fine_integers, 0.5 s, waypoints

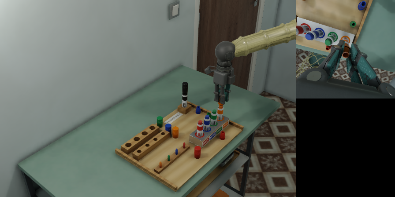R 694 -282 168, 0 0 -100, -5 -100 0, 17. Camera 42 979 1105, 54 -63 -56, -77 -64 -3
69420,-28222,16763,31378,-818,-77,1670

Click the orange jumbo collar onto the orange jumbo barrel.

69441,-28114,16046,31375,-817,-78,755
